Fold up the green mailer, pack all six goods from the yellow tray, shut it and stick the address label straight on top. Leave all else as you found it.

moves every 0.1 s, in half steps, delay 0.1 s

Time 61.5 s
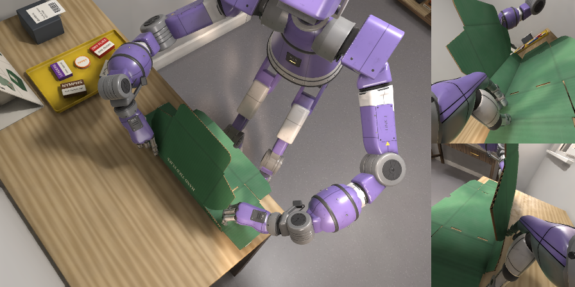C560 R477781413509597522554514417072t515488623i515606624m506544575r490540566e481745488 L546794355461592510586540468015t515467623i521437625m504436626r488437622e644743378

L498522504t499507502
L496520504t499510503
Ri500499500 Lt499511504
Lt499513504
Lt499514504
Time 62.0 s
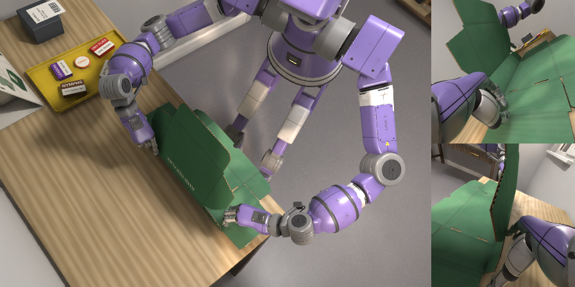C560 R478781413509597522554514417072t515488623i515606624m506544575r490540566e481746488 L547795354461592510586540468011t516462622i521437625m504436626r488437622e644743378

Lt498516504
Ri501501500 Lt498517504
Lt498518504
Lt498519503
Lt498520503
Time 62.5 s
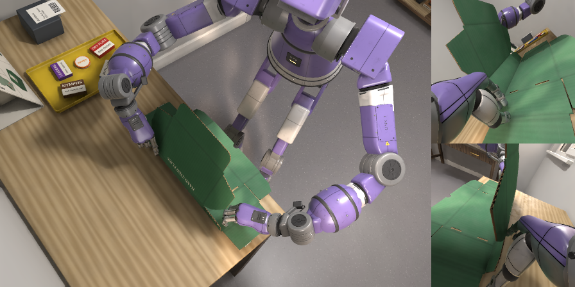C560 R478781413509597521554514417072t515488623i515606623m506544575r490540566e481746488 L547795355461592510586540468013t516464623i521437625m504436626r488437622e644743378

Lt498521503
Lt498521503
Ri500499500 Lt498522503
Lt498523503
hold
Lt497524503
Lt497525503
R500500500500502500500i500499500 L500526502502498498500t497528503i500498500m500498500r500497500
R504498510500504500500i500498500 L498526500506494496500t497529503
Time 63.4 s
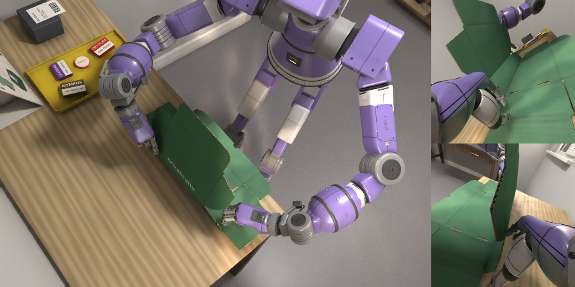C560 R478781413509597521554514417071t515488623i515605623m506544575r490540566e481746488 L546794355461592510586540468015t516466623i521437625m504436626r488437622e644743378

R508494518500506500500i500496501 L496528500510488492500t497532502i500495501m500496500r500495500
R514492518498504502500i500495502 L496528500512486492500t497532501i500496500
R516494512i501494502 L496530500512484494500t497533500m500497500r500497500
R510498506i501494502 L496530500510484494500t497534499i500497500m500497500r500497500
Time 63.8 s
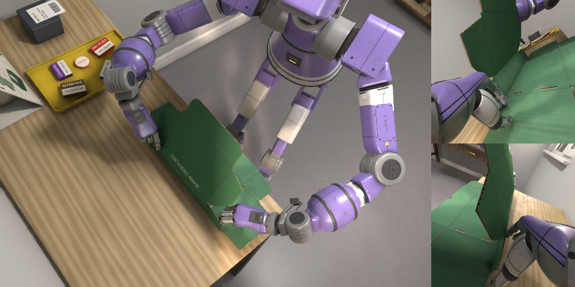C560 R480780417508598520551513415070t515488623i514602624m506544575r490540566e481746493 L545794354463592513590539479024t516472625i521432625m504432626r488432622e644743377

Ri502494502 L498530500510486494500t497533499m500497500r500497500
Ri502494502 L498530500510490496500t496535498i500495500m500495500r500494500
L500530500508490496500t496536498i500495500m500495500r500492499
L500530502506490496500i500495500m500495500r499491499
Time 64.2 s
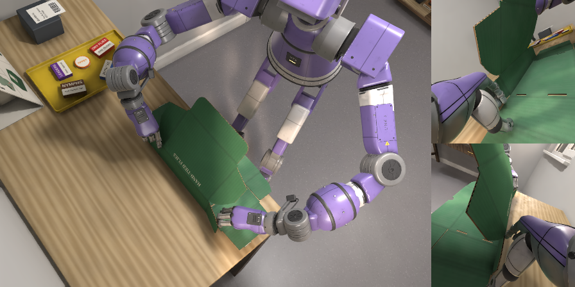C560 R481780417508598520550513415068t515488623i515598626m506544575r490540566e481746495 L543793354465592516592537490036t516479624i521428625m504428626r488427622e644742377

L500530502506492496500t497535497i500494500m500494500r499490499
L502532500506494496500t498532497r499491500
Ri502498500 L502532500506494498500t498532496i500494500m500494500r500490500
Ri501499500 L502532502506494498500t498530496r500493500
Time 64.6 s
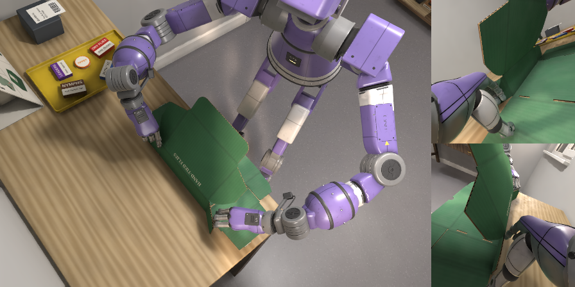C560 R481780417508598520551513415067t515488623i515596626m506544575r490540566e481746495 L542793353466592517594535497048t516484624i521422626m504421626r487417621e643741376

Ri501500500 L502532502506494498500t498529497i500498500r500496500
L500530502504494500500t499519499i500499500r500500501
L500530504504496500500t499511500i500495500m500495500r500499501
L500530504504496500500t498505500i500494500m500494500
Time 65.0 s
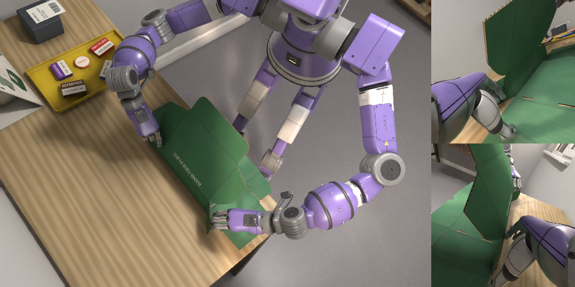C560 R481780417508598520551513415067t515488623i516597626m506544575r490540566e481746495 L541793353466592518594534502055t517488624i521419626m504418626r488413622e642740376

L498528504504496500500t498508501i500493500m500493500r500496500
L494526504504496500500t497513501i500494500m500492500r500496500
L492524506504498502500t496513501i500498500m500495500r500499500
Ri501501500 L492524506504498502500t496520500i500495500m500491499r500496500
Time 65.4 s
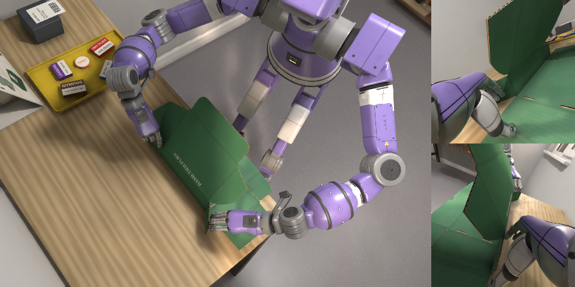C560 R481780417508598520551513415067t515488623i516596626m506544575r490540566e481746495 L540793352467592519594532506063t518489624i521410626m504411626r487409622e642740376

L492526504t495516499i500499500m499495499r500499500
L494526504502498502500t495522498i500494500m499490499r500494500
L496528506502498502500t494520497i500497500r500497500
Ri501501500 L496528506502498502500t494525494i500493499m500489499r500492500
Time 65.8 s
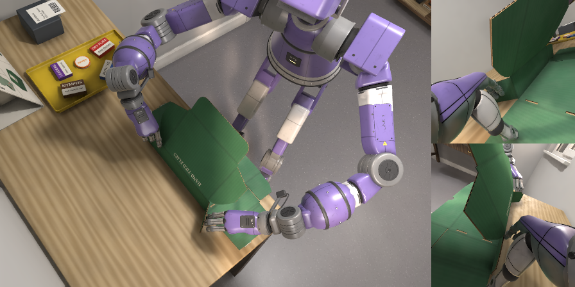C560 R481780417508598520551513415068t515488623i516597626m506544575r490540566e481746495 L538792352467592520594532508076t517496626i521406626m504404625r487406622e640739375

L500530504502498502500t494525492i500494499m500491499
L500530504502498504500t494527490i500491499m500492500r500493500
L502528504502498504500t494526490i500491499m500499501
Ri500501499 Li500492498m501503501
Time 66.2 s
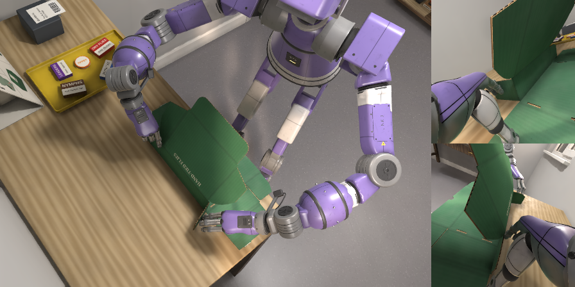C560 R481780417508598520551513415068t515488623i516597626m506544575r490540566e481746495 L536791351467592520594532511092t516504625i521400626m503393624r487398622e639739375

Ri500502499 Li501495498
Lt497521492
Ri500505499 Lt495518493m500501500
Ri499506499 Lt496511495
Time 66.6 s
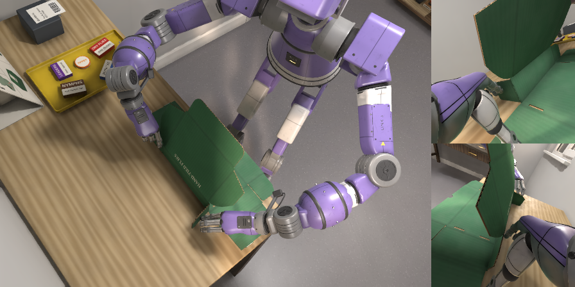C560 R481780417508598520551513415069t515488623i516599625m506544575r490540566e481746495 L537792351467592521594531511096t518520620i521398626m504397625r487397622e639739375

Ri499505499 Lt496493503i500497499
Ri499503499 Lt497481507i500502500m500503500
Ri500501500 Lt497473509i500506502m500505501
R500500498 Lt497472509i500507502m500505501
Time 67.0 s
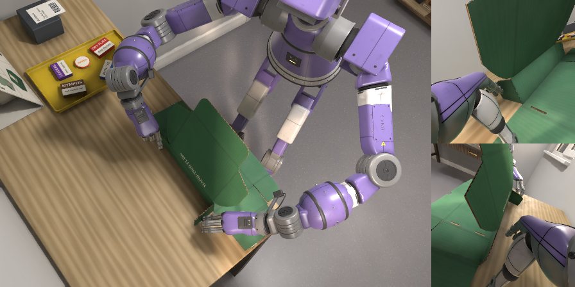C560 R481780417508598520551513415071t515488623i515605624m506544575r490540566e481746495 L537793351468592521595530512096t518522619i521401626m504398625r487397622e639739375

R500500498 Lt497475508
L494520508t496480506i500499500m500499500
Lt496485504i500497499
L494522508500502508500t496487504i500495499m500497500
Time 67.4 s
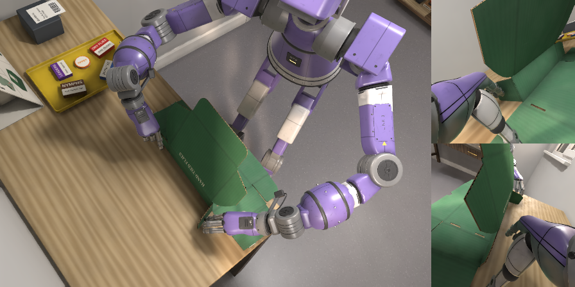C560 R481779417508598520551513415072t515488623i515606624m506544575r490540566e481746495 L538792351469593521595529512096t519516622i520406628m504401626r487397622e639739374

Lt496484505i501497500m500499500
Lt496479506i501499500m500501500
Lt496477506i500501500m500502500
Lt496480506i501500500
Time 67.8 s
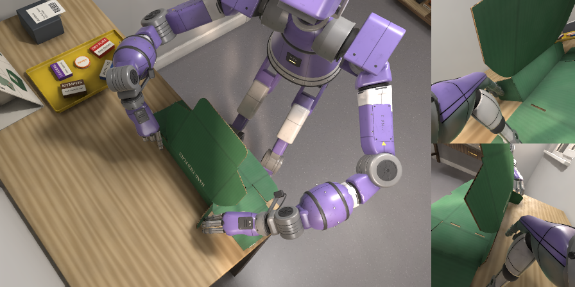C560 R481779417508598520551513415072t515488623i515606624m506544575r490540566e481746495 L538793351469593521595529511096t520517621i520405627m504401626r487397622e639739374

Lt496483505i500498500m500499500
Lt496486504i500496499
Lt496488504i500495499m500498500
hold
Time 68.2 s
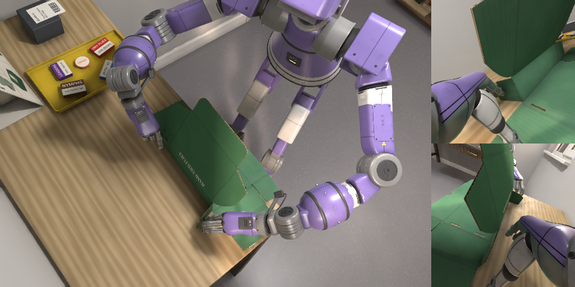C560 R481779417508598520551513415072t515488623i515606624m506544575r490540566e481746495 L538792351469593521595529511096t520517621i520406627m504400626r487397622e639739374

Lt496484505i501497499
Lt496478506i500501500m500502500
Lt496476506i500503501
Lt496478506i500502501
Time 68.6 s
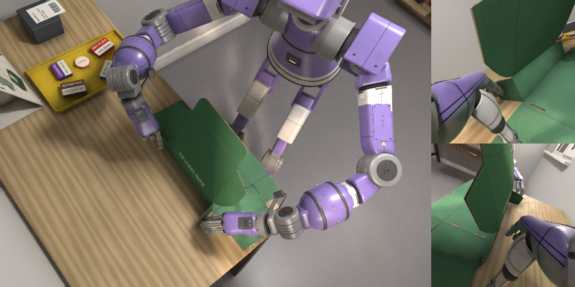C560 R481779417508598520551513415072t515488623i515606624m506544575r490540566e481746495 L538793351469593521595529511096t519517621i520404627m504400626r487397622e639739374

Lt496482505i500499500m500500499
Lt496485504i500496499m500498499
Lt496487504m500498500
Lt496485504
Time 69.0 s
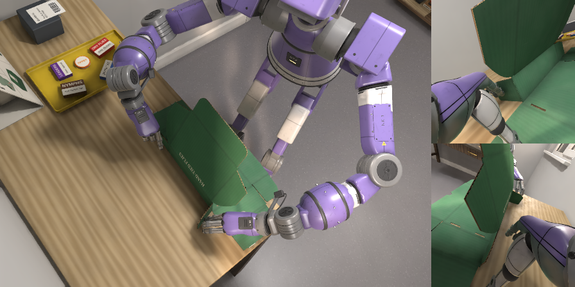C560 R481779417508598520551513415072t515488623i515606624m506544575r490540566e481746495 L538792351469593521595529511096t520517621i520406627m504400625r487397622e639739374

Lt496482505i501498500m500501501
Lt496479505i501500500m500502500
Lt496477506i501501500m500502500
hold
Lt496480505i500499500
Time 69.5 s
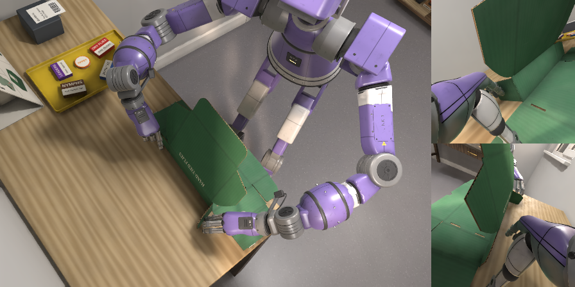C560 R481779417508598520551513415072t515488623i515606624m506544575r490540566e481746495 L538792351470593521595529511096t520516622i521406627m504401626r487397622e639739374

Lt496481505
Lt496485504i500496499m500498500
hold
Lt496483505m500499500
Lt496479506i500499500m500501500
Lt496477506m500502500
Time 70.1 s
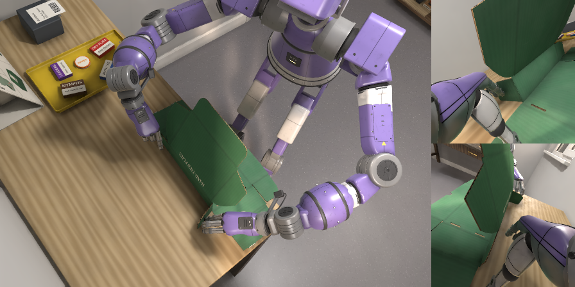C560 R481779417508598520551513415072t515488623i515606624m506544575r490540566e481746495 L538792351470593521595529511096t520517621i521407628m504400626r487397622e639739374

hold
Lt496481505i500498499m499500500
Lt496484505i500497499m500499500
Lt496486504i500495499m500498500
hold
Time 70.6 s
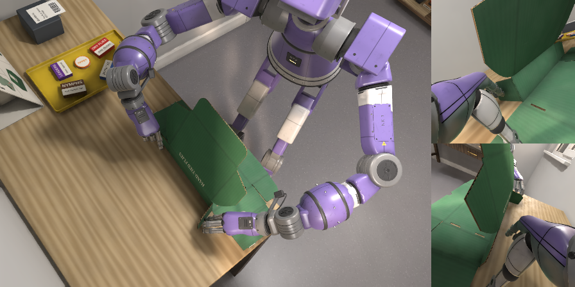C560 R481779417508598520551513415072t515488623i515606624m506544575r490540566e481746495 L538792351469593521595529511096t520516622i520407628m504401626r487397622e639739374

Lt496481505i501497499m500501500
Lt496478506i501501500
hold
Lt496480505i500499500
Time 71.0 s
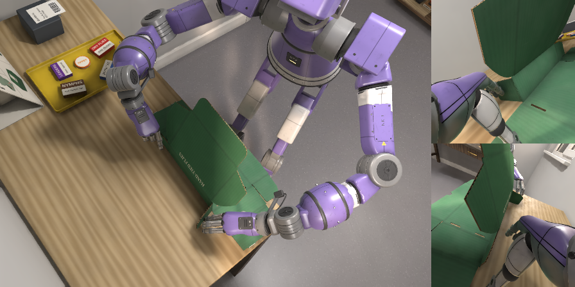C560 R481779417508598520551513415072t515488623i515606624m506544575r490540566e481746495 L538792351470593521595529511096t520517622i521405627m504401626r487397622e639739374

Lt496483505m500499500
Lt496485504i500496499m500498500
hold
Li500497499
Lt496483505
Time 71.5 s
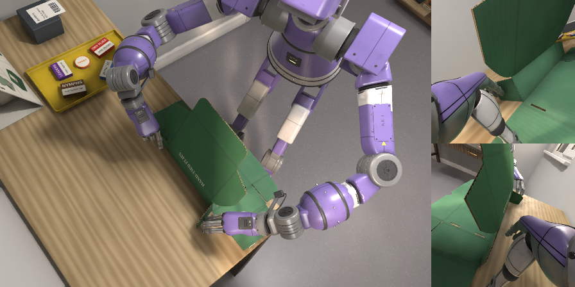C560 R481779417508598520551513415072t515488623i515606624m506544575r490540566e481746495 L538792351469593521595529511096t520517621i521404627m504400626r487397622e639739374

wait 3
Lt496484505
Lt496485505
Lt496486504i501497500
Lt495488504m500499500
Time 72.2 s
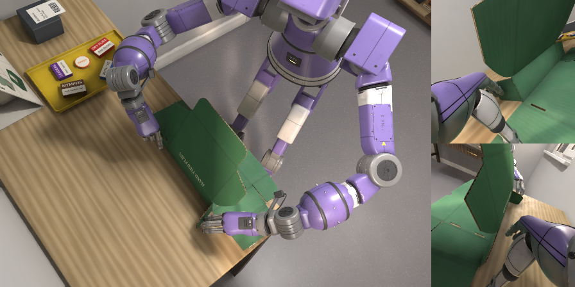C560 R481779417508598520551513415072t515488623i515606624m506544575r490540566e481746495 L538792351469593521595529511096t520516621i520404627m504400626r487397622e639739374

Lt495489503i501496499
R496502494 L496522508t496485505i500499500m500500499 B499502498
R494502492500498500500 L494522506500498508500t496480505i500501500m500502500 B498504496
R492500488500496500500 L494522504e502516510 B497506494
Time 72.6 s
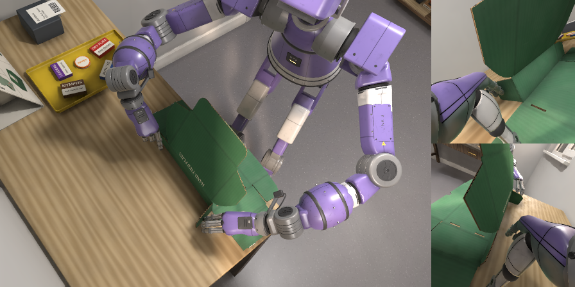C560 R481780417509598520551513415072t515488623i515606624m506544575r490540566e481746495 L537792351470593521595529511096t519518621i521403627m504399625r487397622e639739374

R488500486500496500500 L494522504500498510500t496480505e502516510 B495508492
R484502484500496500500 L492522502500496510500t496482505i500499500 B494510490
R486502482500496500500 L492522502500496510500t496483505i500498500m500499500 B494511489
R484502480500496500500 L490522500500496510500t496485505 B494512488
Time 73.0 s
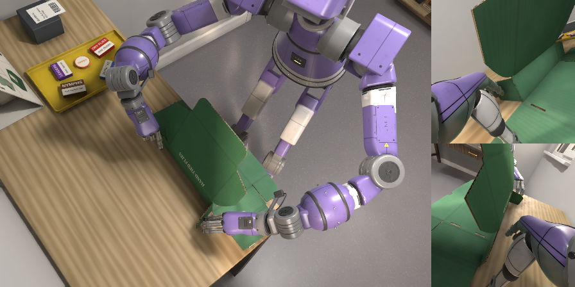C560 R481779417508598520551513415072t515488623i515606624m506544575r490540566e485745494 L538792351470593521595529511096t519516622i520404627m504401626r487397622e640737372

R480502478500494502500 L490522500498496510500 B493513488
R480502478500494502500 L490522500498496510500t496483505i500499500 B493513487
R482500478500496500500 L492522500500496508500t495482505m500501500 B493513487
R482500480500496500500 L490522500500496508500i501500500 B493513487
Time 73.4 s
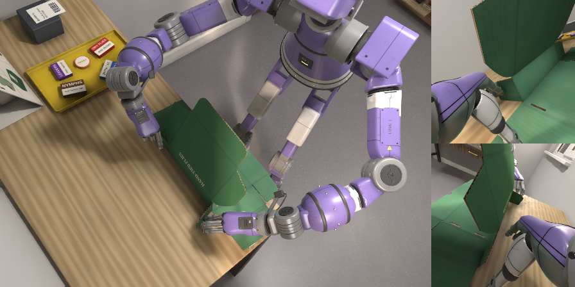C560 R481779417508598520551513415072t515488623i515606624m506544575r490540566e491744491 L538792351469593521595529511096t520516622i520404627m504400626r487397622e641737370

R482502480500494500500 L490522500500496510500t496483505 B493513488
R484502482 L492522502500496510500t495484505i501499500m500499500 B494511489
R486502484500496500500 L492522502498496508500t495486504i500497499 B495509491
R486502488 L492522504t495488504m500498500 B495508492
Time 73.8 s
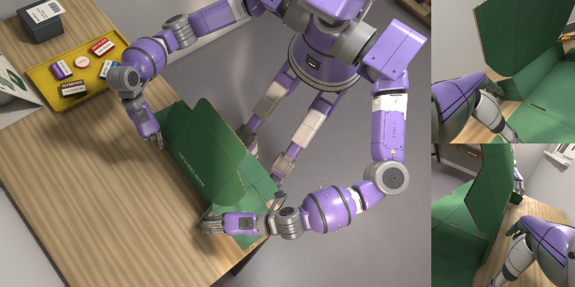C560 R482779417508598520551513415072t515488623i515606624m506544575r490540566e497742488 L538792351469593521595529511096t520516622i521404627m504400626r487397622e642737368

R488502490500498500500 L494522506500498508500 B496506494
R494502492 L496522506t496483505i501498500m500501500 B498504496
Lt496481505i501499500
Lt496482505
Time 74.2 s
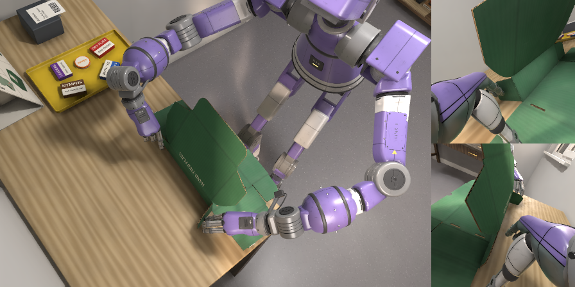C560 R482779417508598520551513415072t515488623i515606624m506544575r490540566e501741487 L538792351469593521595529511096t519516622i521405627m504400626r487397622e642737367

Lt496483505i500499500
Lt496484504i500498499
Lt496486504i500497499m500499500
hold
